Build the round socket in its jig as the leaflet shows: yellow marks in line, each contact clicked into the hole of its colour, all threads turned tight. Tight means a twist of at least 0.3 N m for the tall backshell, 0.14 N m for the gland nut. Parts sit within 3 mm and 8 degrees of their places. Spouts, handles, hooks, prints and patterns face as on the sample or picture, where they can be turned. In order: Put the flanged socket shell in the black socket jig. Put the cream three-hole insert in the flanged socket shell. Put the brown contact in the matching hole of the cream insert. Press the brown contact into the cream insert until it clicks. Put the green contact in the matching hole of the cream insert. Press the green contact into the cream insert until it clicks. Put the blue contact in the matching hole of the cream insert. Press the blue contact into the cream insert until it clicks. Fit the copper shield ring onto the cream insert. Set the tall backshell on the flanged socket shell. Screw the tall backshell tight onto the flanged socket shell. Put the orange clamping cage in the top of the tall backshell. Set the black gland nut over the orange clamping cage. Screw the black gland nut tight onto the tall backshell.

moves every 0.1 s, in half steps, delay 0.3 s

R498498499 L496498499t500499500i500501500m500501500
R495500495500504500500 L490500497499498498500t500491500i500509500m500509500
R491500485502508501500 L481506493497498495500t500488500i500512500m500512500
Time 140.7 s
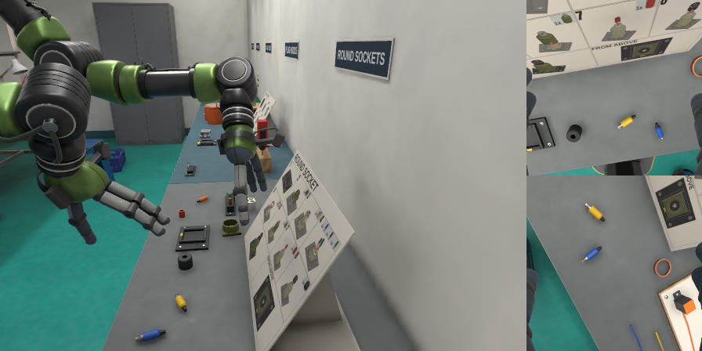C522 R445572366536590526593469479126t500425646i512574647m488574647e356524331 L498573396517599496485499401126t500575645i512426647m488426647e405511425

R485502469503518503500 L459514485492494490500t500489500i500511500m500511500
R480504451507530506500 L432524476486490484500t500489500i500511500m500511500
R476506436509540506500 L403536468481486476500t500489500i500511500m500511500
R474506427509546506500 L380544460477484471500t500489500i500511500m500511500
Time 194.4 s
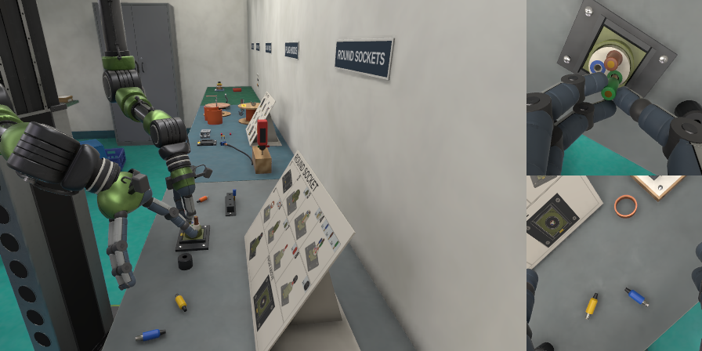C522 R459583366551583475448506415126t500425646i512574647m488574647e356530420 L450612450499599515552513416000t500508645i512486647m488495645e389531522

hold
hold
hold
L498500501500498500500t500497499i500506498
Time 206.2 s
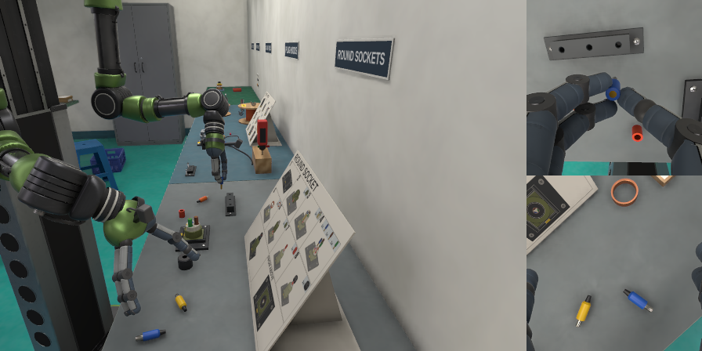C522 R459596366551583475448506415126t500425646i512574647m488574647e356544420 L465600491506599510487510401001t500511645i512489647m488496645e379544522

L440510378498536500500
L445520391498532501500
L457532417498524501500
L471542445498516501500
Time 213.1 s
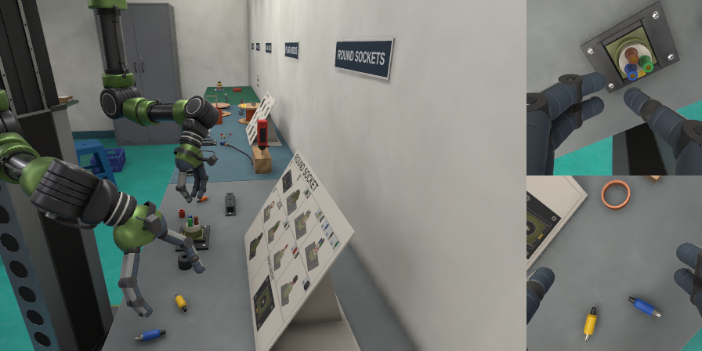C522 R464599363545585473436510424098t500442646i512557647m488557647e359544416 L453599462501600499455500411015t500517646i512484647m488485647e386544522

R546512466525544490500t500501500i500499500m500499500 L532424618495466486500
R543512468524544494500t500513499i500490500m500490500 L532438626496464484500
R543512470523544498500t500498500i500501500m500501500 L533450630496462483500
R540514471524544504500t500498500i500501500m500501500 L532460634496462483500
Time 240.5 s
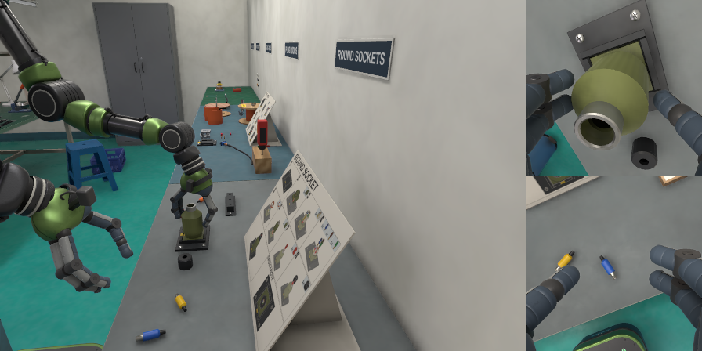C522 R441585360556582495482507402058t500462645i512537647m488537647e324543374 L453615454481598506592520467066t500542645i512459646m488459646e365535472

L497500500t500495500i500505500m500505500
L497502500
Lt500495500i500505500m500505500
Lt500495500i500505500m500505500
L497498500t500495500i500505500m500505500
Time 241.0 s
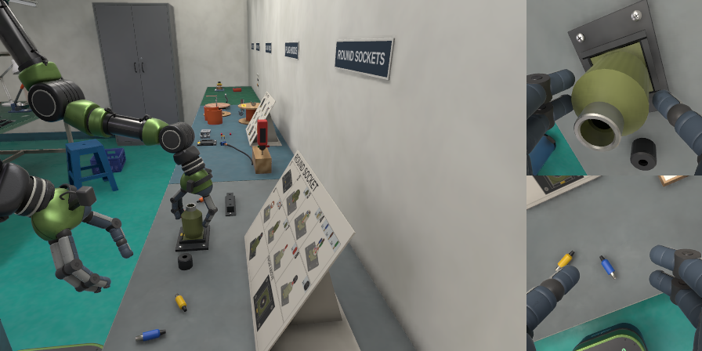C522 R441585360556582495482507402058t500462645i512537647m488537647e324543374 L453615454481598506592520468060t500539645i512462646m488462646e365535472

L497498500500504500500t500500501i500501500m500505500
L497498500500524500500t500495500i500504500m500503500
L498498499500550500500t500485497i500510498m500510498
L497498498500586500500t500476493i500517496m500516496
L497498498500614500500t500476493i500519496m500518496
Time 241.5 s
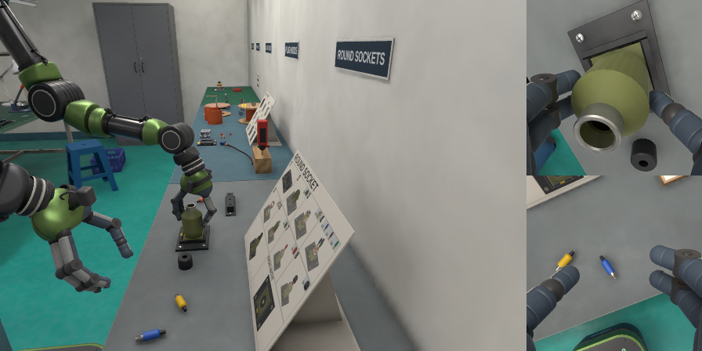C522 R441585360556582495482507402058t500462645i512537647m488537647e324543374 L453615454481598506592520467054t500536646i512465647m488465647e365535472

L495498497498632499500t500475493i500521496m500520496
L494498498498642499500t500476493
L494498498498644499500
L496498499497646500500i500520495
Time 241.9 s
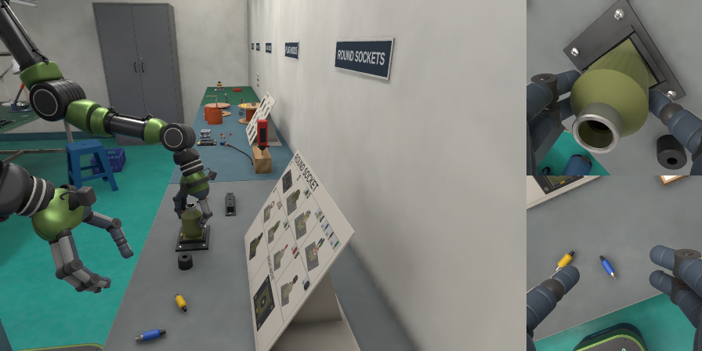C522 R441585360556583495482507402058t500462645i512537647m488537647e324543374 L452615454485598515568521429051t500534645i512466646m488466646e366534472

L496498499499644502500
L494498501499644502500
L496498502500644500500
L496498502500646500500
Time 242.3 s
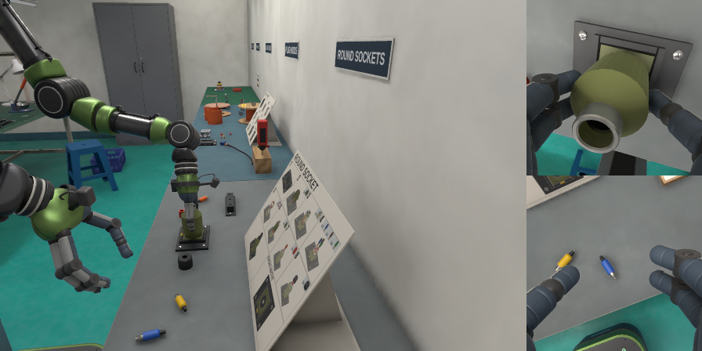C522 R441585360556582495482507402058t500462645i512537647m488537647e324543374 L452615454498598520508520402050t500534645i512466647m488467647e369532472

L498498503500646500500
L498498503502644501500
L497498505502644501500
L498498506502644501500
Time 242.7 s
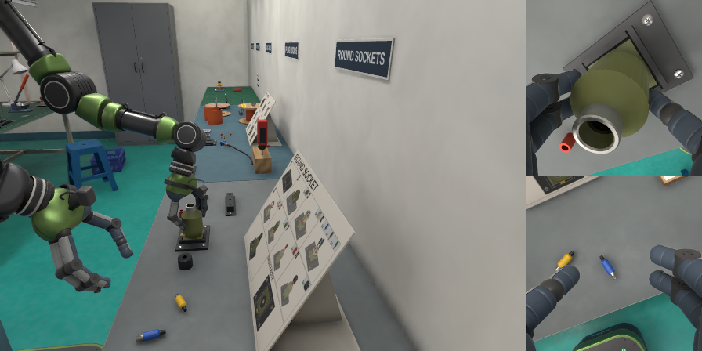C522 R441585360556582495482507402058t500462645i512537647m488537647e324543374 L452616454513598515436520426050t500534645i512466647m488467647e375529471

L499498504502646501500
L499498504502646501500
L500498503503646500500
L502498504503644500500
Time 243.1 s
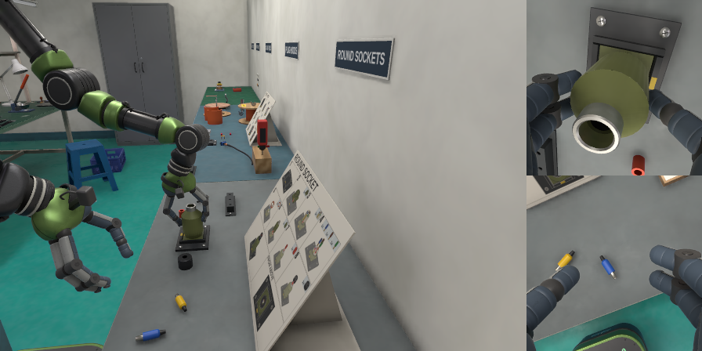C522 R441585360556582495482507402058t500462645i512537647m488537647e324543374 L452616455520598499402520503050t500534645i512466647m488467646e378527469

L502498504501644498500
L503498502501646498500
L502498501501646498500
L503498500502646497500
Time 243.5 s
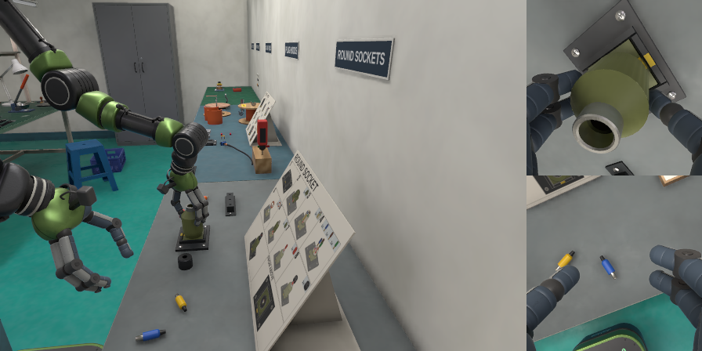C522 R441585360556582495482507402058t500462645i512537647m488537647e324543374 L452616455515598487426520564050t500534645i512466647m488467647e377527468

L503498500502646497500
L504498498501646496500
L504498498500646497500
L504498498500646497500
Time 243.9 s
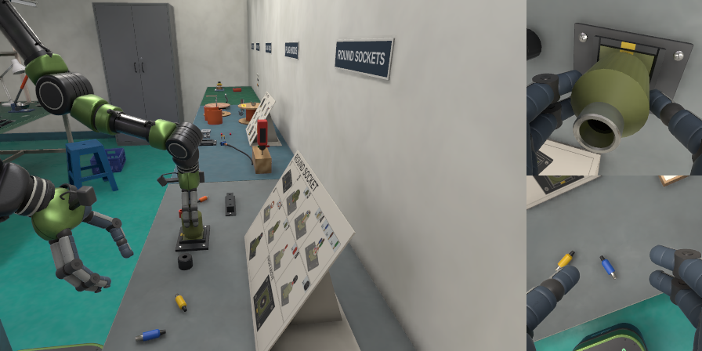C522 R441585360556582495482507402058t500462645i512537647m488537647e324543374 L452616455499598480503521598051t500534645i512467647m488467647e371531468

L502498497500646497500
L502498497500642497500
L502498497498626496500
L501498498498602496500
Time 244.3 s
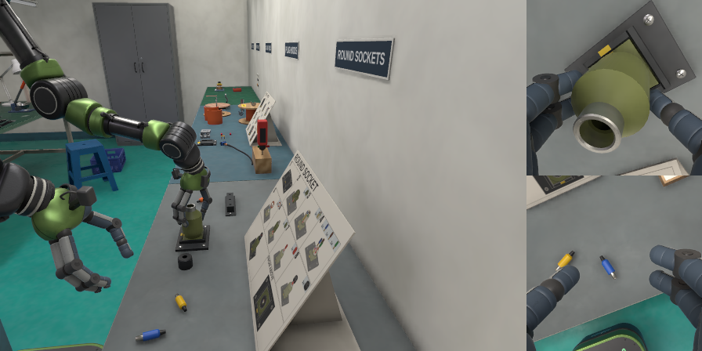C522 R441585360556582495482507402058t500462645i512537647m488537647e324543374 L452616455486598485565521573051t500534645i512467646m488467647e368533469

L501498498498566496500
L500498500500536497500
hold
hold
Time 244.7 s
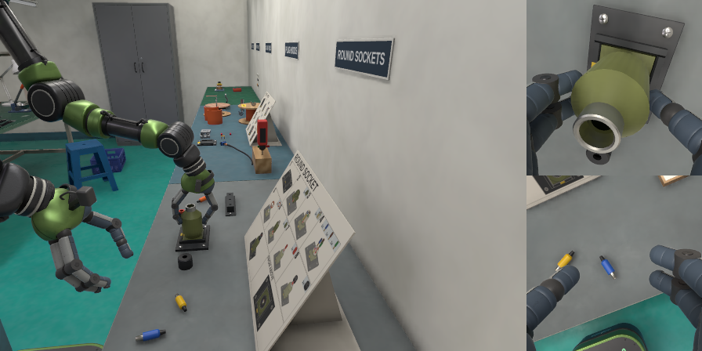C522 R441585360556582495482507402058t500462645i512537647m488537647e324543374 L452616454480598498598521508051t500534645i512467646m488467647e364535471

hold
hold
L500498500500498500500t500487497i500510498m500510498
L500498500500496500500t500501500i500501500m500501500
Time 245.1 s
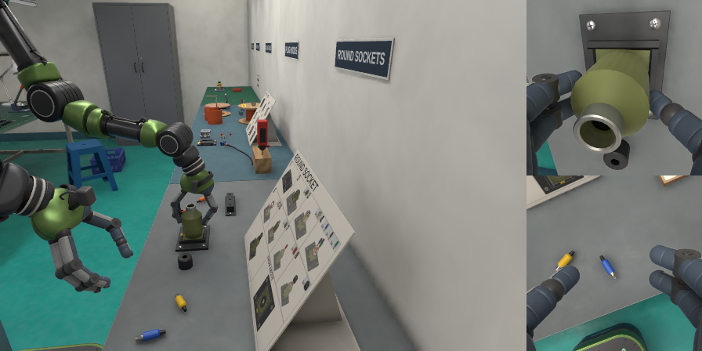C522 R441585360556582495482507402058t500462645i512537647m488537647e324543374 L453616455480598500598520497050t500534645i512467646m488467647e364535471

Lt500502500i500499500m500499500
L497498500500494500500t500503500i500498500m500498500
L499498502500476500500t500503500i500497500m500497500
L498498503500450500500t500506500i500494500m500494500
L498498503500414500500t500504500m500494500
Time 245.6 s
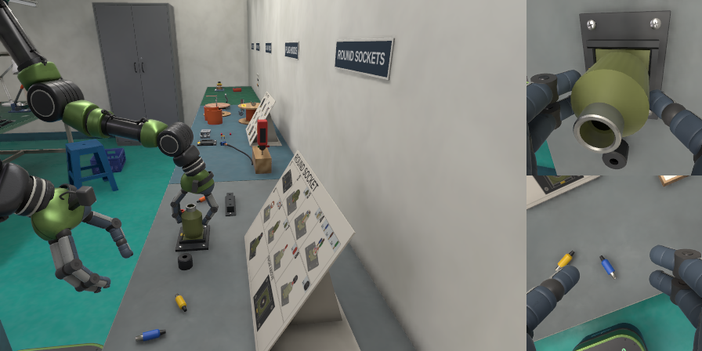C522 R441585360556582495482507402058t500462645i512537647m488537647e324543374 L453616455480598500598520499054t500536645i512465647m488465647e365535471

L495498504500386500500m500496500
L497498505501368498500i500499500
L498498503501360498500t500501501
L498498503501356498500
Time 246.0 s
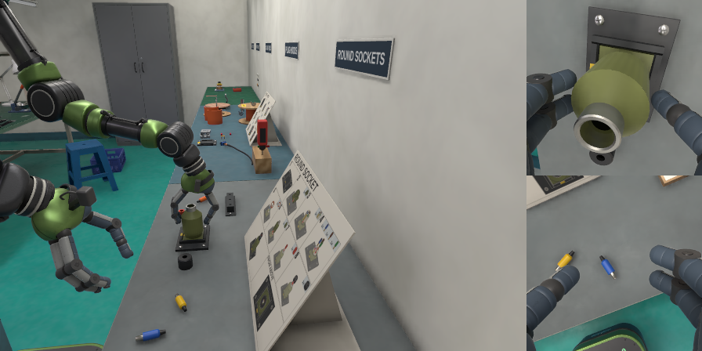C522 R441585360556582495482507402058t500462645i512537647m488537647e324543374 L452616455480598494594521528065t500541645i512460647m488460647e365534470

L496498502501356498500
L496498502501356498500
L495498504503356500500
L495498504502356501500
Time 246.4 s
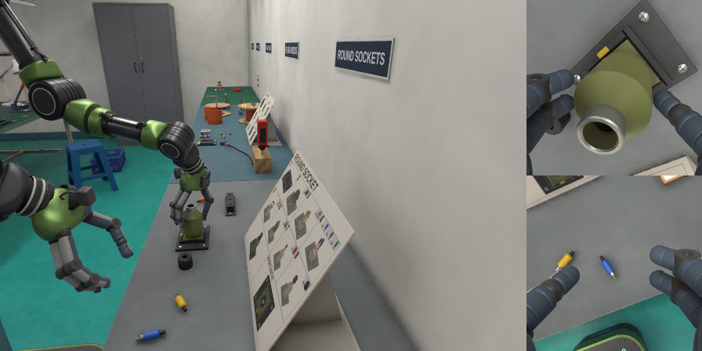C522 R441585360556582495482507402058t500462645i512537647m488537647e324543374 L452616455490598482549521585066t500542646i512459647m488459647e369532469

L496496502502356501500
L494496501502356501500
L493498500502358501500
L494498498500358500500
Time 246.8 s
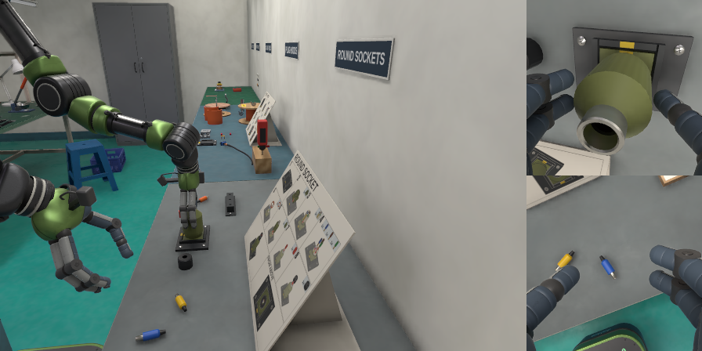C522 R441585360556582495482507402058t500462645i512537647m488537647e324543374 L452616455506598481474520594066t500542646i512459647m488459647e374529468

L494498498500358500500
L497498498499356502500
L497498498499356502500
L498498499499356502500
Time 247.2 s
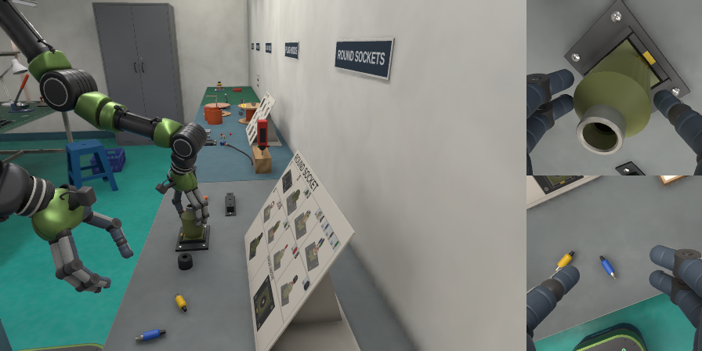C522 R441585360556582495482507402058t500462645i512537647m488537647e324543374 L452616454518598491415520549066t500542646i512459647m488459647e377527468

L497498498499356502500
L498496499499356502500
L498496499499356502500
L498498499500356500500
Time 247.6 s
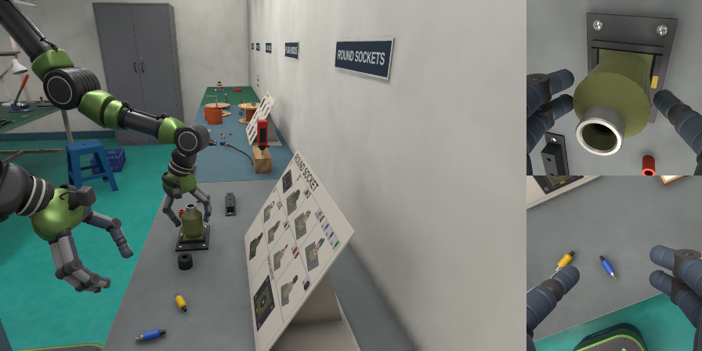C522 R441585360556582495482507402058t500462645i512537647m488537647e324543374 L452616454519598506406520474066t500542646i512459647m488459647e378527470

L500498497500356500500
L501498498498356499500
L501498498498358499500
L502498501498358499500
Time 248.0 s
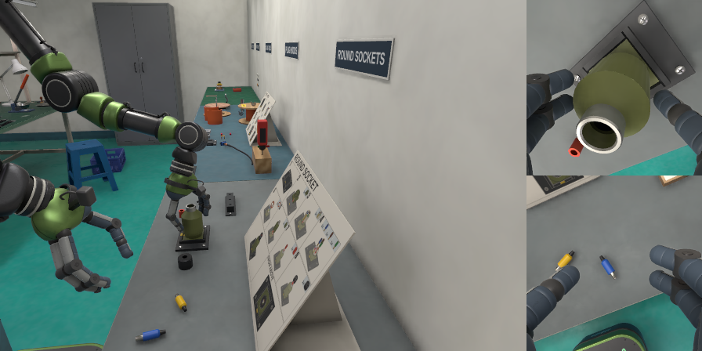C522 R441585360556582495482507402058t500462645i512537647m488537647e324543374 L452615454511598517444520420066t500542646i512459647m488459647e375529471

L502498501498358499500
L502498501498356499500
L500498500498360499500
L500498500500376497500
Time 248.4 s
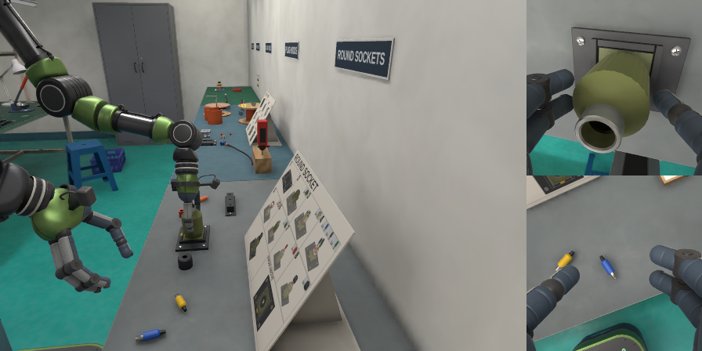C522 R441585360556582495482507402058t500462645i512537647m488537647e324543374 L452615454496598520517521404066t500542646i512459647m488459647e370532472

L500500500500400497500
L500498500500434497500
L500498500
hold
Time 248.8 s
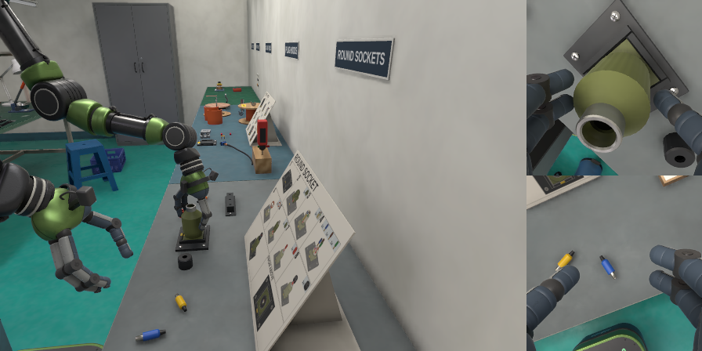C522 R441585360556582495482507402058t500462645i512537647m488537647e324543374 L452615455483598511579521442066t500542646i512459647m488459647e366534472

hold
hold
hold
L497500500t500495500i500505500m500505500
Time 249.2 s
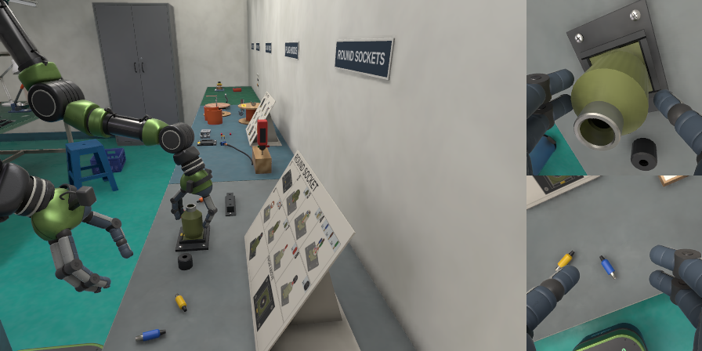C522 R441585360556582495482507402058t500462645i512537647m488537647e324543374 L453615454481598506592520467066t500542646i512459647m488459647e364535472

L497502500
Lt500495500i500505500m500505500
Lt500495500i500505500m500505500
Lt500495500i500505500m500505500
L497498500500504500500t500495500i500501500m500505500
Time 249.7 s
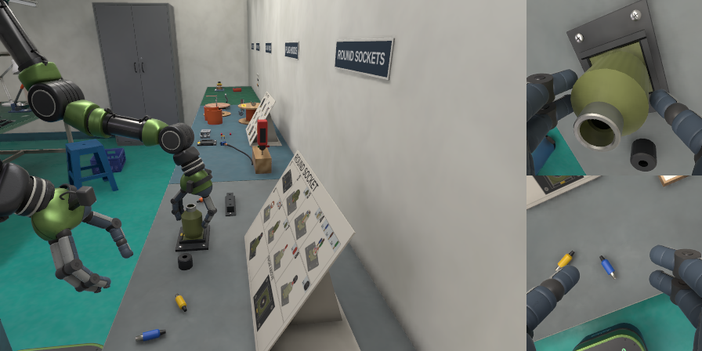C522 R441585360556582495482507402058t500462645i512537647m488537647e324543374 L453616454481598506592520467058t500538646i512463647m488463647e365535472

L497498500500524500500t500495498i500504499m500504499
L497498500500550500500t500486496i500511498m500511498
L497498498500586500500t500477493i500519496m500517496
L497498498500614500500t500476493i500519496m500519496
L495498497500632500500t500475493i500520495m500519495
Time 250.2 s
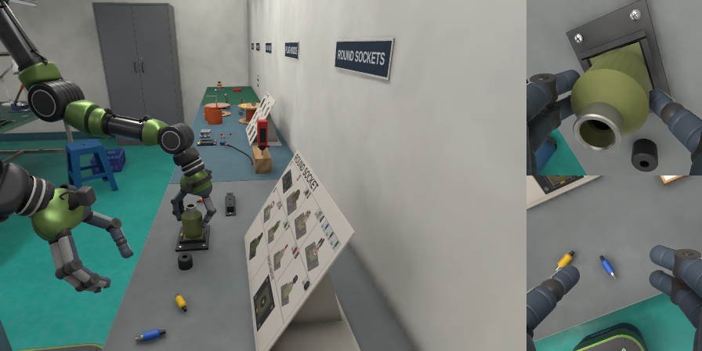C522 R441585360556582495482507402058t500462645i512537647m488537647e324543374 L453616454481598507591520464054t500535646i512464647m488465647e365535472

L494496498498640499500t500476493
L494498498498644499500
L496496499497646500500
L496496499499646502500
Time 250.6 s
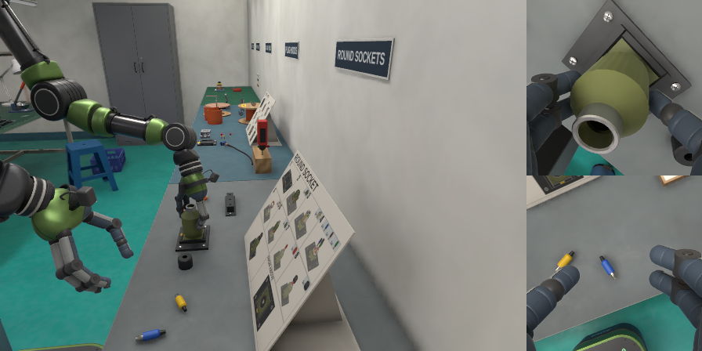C522 R441585360556582495482507402058t500462645i512537647m488537647e324543374 L452616454489598517553521418051t500534645i512466646m488466646e367534472

L494496501499644502500
L496496502500644500500
L496498502500644500500
L498496503500646500500
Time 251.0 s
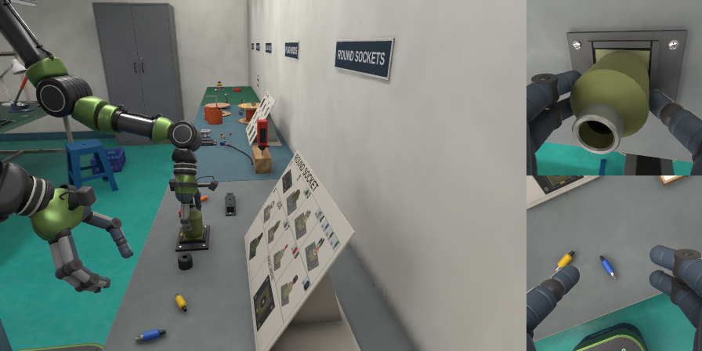C522 R441585360556582495482507402058t500462645i512537647m488537647e324543374 L452616454502598520488520403051t500534645i512466646m488467646e371531472

L498498503502646501500
L498496503502644501500
L498496506502644501500
L499496504502644501500
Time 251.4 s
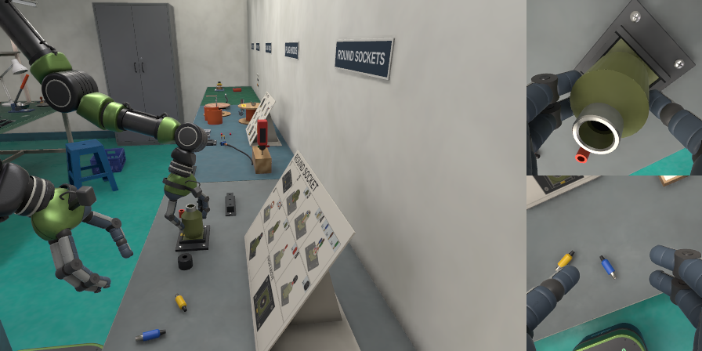C522 R441585360556582495482507402058t500462645i512537647m488537647e324543374 L452616454517598510417520448051t500534645i512466646m488467646e377527470

L499498504503646500500
L499498504501646498500
L502498504501646498500
L502498504501646498500
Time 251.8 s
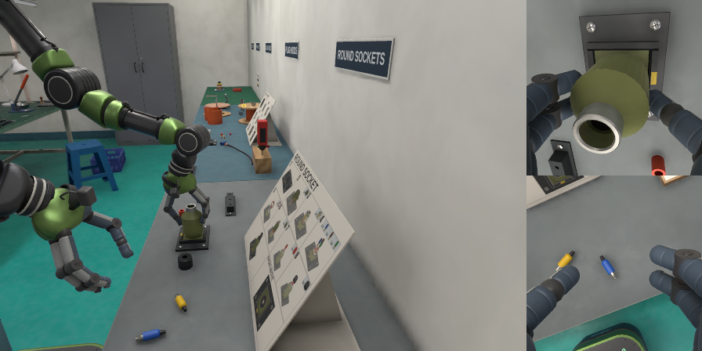C522 R441585360556582495482507402058t500462645i512537647m488537647e324543374 L452616455519598495404520522051t500534645i512466646m488467646e379526468

L503498502502646497500
L503498500502646497500
L503498500502646497500
L503496500501646498500
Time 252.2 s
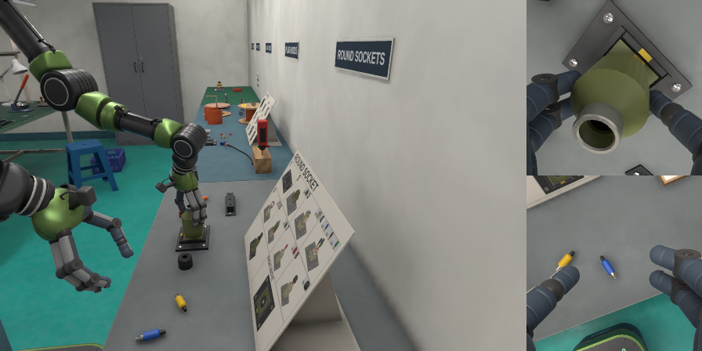C522 R441585360556582495482507402058t500462645i512537647m488537647e324543374 L452616455510598482448520583051t500534645i512466646m488467646e375528468

L504496498500646497500
L504498498500646497500
L504498498500646497500
L502498497500646497500
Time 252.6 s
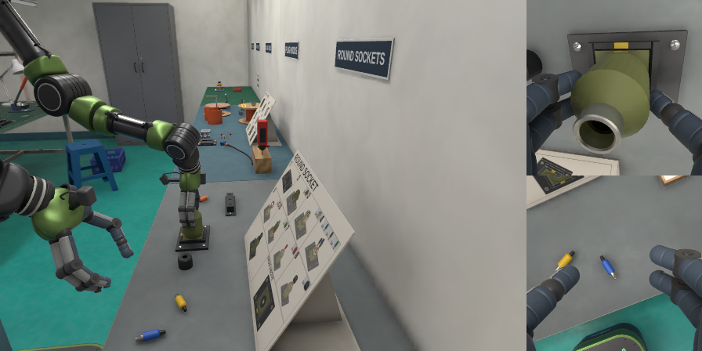C522 R441585360556582495482507402058t500462645i512537647m488537647e324543374 L452616455497598480513520597051t500534645i512466646m488467646e371531468

L502496497498642496500
L501496496498624496500
L501498498498602496500
L501496498500566497500
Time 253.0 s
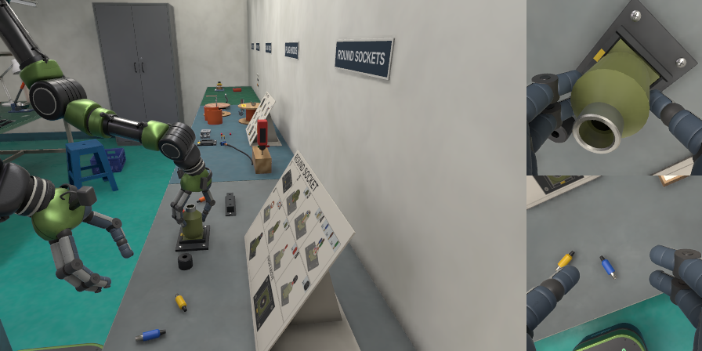C522 R441585360556582495482507402058t500462645i512537647m488537647e324543374 L452616455482598490584521550051t500534645i512467646m488467646e366534470

hold
L500496500498514499500
hold
hold
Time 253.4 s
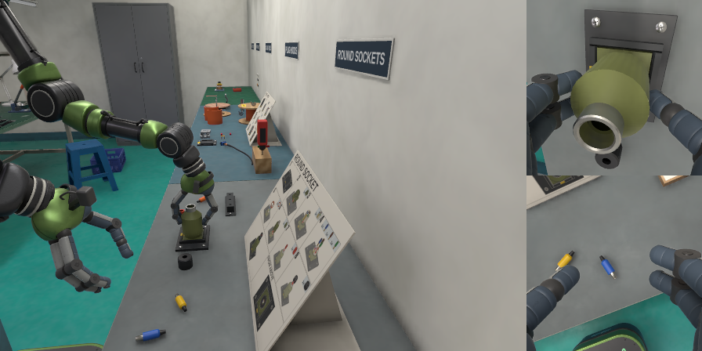C522 R441585360556582495482507402058t500462645i512537647m488537647e324543374 L453616455480598500598520501051t500534645i512466646m488467646e364535471

hold
hold
hold
hold
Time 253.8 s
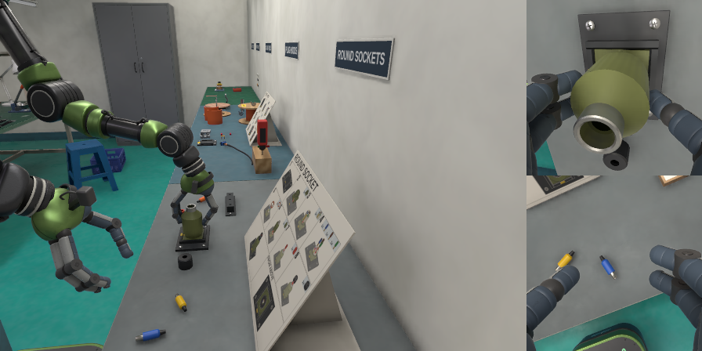C522 R441585360556582495482507402058t500462645i512537647m488537647e324543374 L453616455480598500598520497050t500534645i512466646m488467646e364535471

hold
L498494499
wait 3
L499496502500498500500t500488498i500510499m500510499
L499496502500496500500t500500499i500501500m500501500
Lt500501500i500499500m500499500
L499496502500494500500t500502500i500498500m500498500
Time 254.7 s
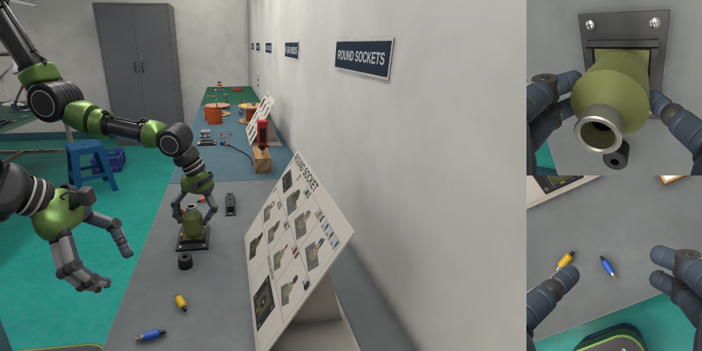C522 R441585360556582495482507402058t500462645i512537647m488537647e324543374 L453616454480598500598520498051t500534645i512466646m488467646e364535471

L499496502500476500500t500503500i500496500m500496500
L498498503500450500500t500505500i500494500m500494500
L496498502500414500500m500494500
L495500504500386500500t500503501i500497500m500497500
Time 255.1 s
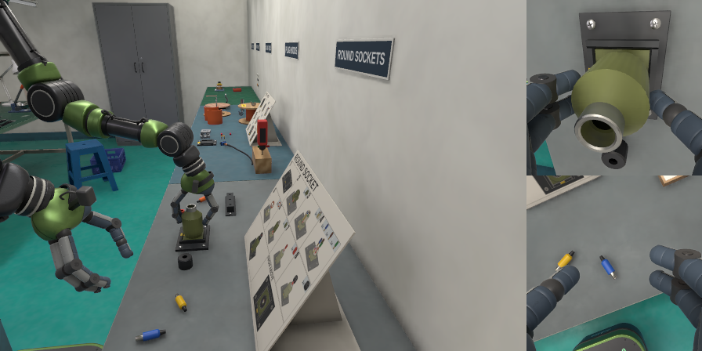C522 R441585360556582495482507402058t500462645i512537647m488537647e324543374 L453616455480598500598520500055t500537645i512464647m488465647e364535471

L495498504500368500500
L498498503501360498500
L498498503501358498500
L498498503503356500500
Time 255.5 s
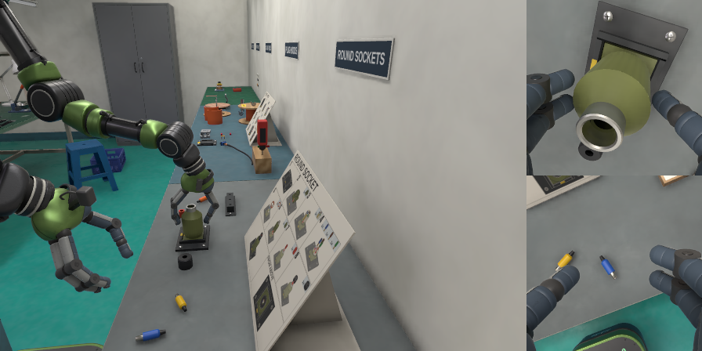C522 R441585360556582495482507402058t500462645i512537647m488537647e324543374 L452616455481598492591521536065t500541645i512459647m488459647e365534470

L498496503503356500500
L496496502502356501500
L493498503500356500500
L493498503500356500500
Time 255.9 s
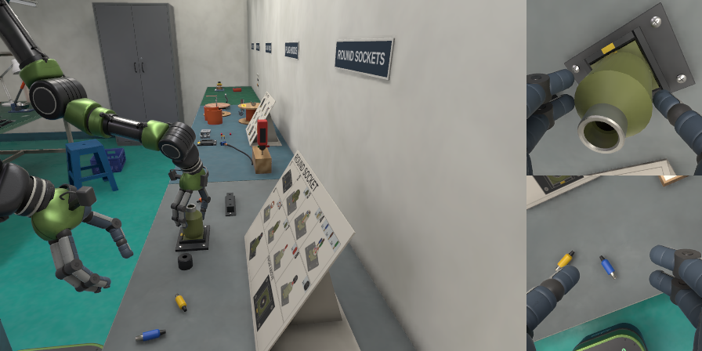C522 R441585360556582495482507402058t500462645i512537647m488537647e324543374 L452616455492598481541520589066t500542646i512459647m488459647e369532469

L494498501502356501500
L494498501502358501500
L496498499502358501500
L494498498500358503500
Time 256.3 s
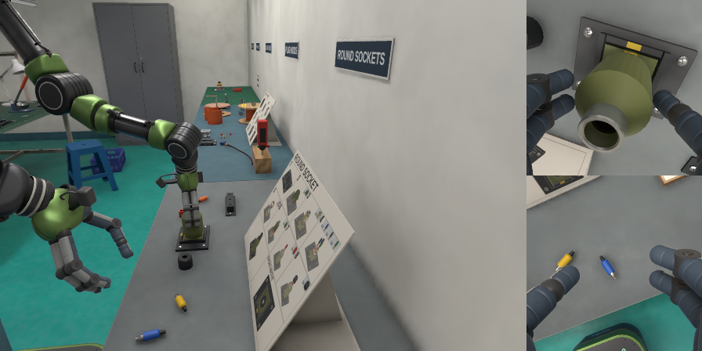C522 R441585360556582495482507402058t500462645i512537647m488537647e324543374 L452616455508598481465521591066t500542646i512459647m488459647e374529468

L495496497499356502500
L497496498499356502500
L497498498500356500500
L497498498500356500500
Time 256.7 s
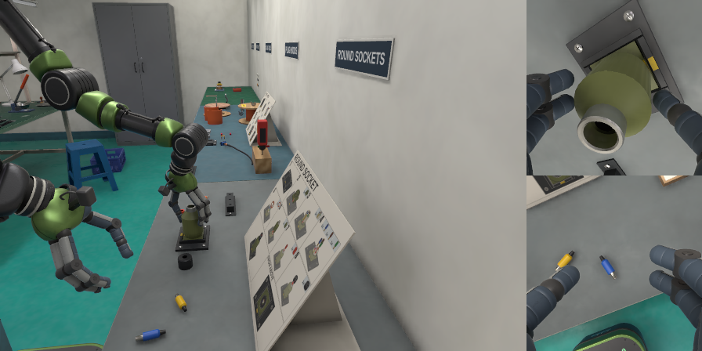C522 R441585360556582495482507402058t500462645i512537647m488537647e324543374 L452616454519598493411520540066t500542646i512459647m488459647e378527468

L498498499500356500500
L498498499499356502500
L498498499497356500500
L500498497497356500500
